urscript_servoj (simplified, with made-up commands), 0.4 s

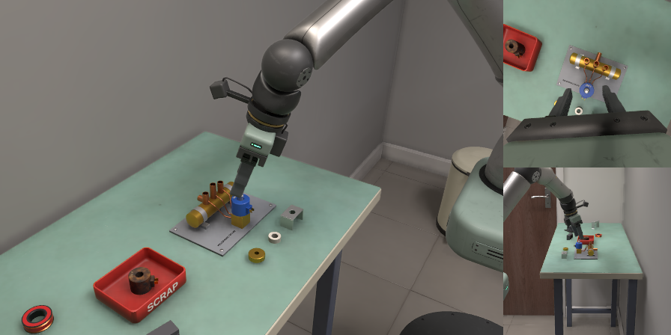R joints -24 36 40 92 -43 50 -124, 448 458 102, 30 13 -95, 42 -91 1, 57. Torso joints 449. Camera 37 1046 560, 47 -71 -52, -83 -55 0
servoj([-0.4150, 0.6211, 0.6957, 1.5975, -0.7464, 0.8786, -2.1715])
rq_move(123)
set_torso([0.449])

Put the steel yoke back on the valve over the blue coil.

servoj([-0.7213, 0.4604, 0.4232, 1.9286, -1.1547, 0.7664, -1.4009])
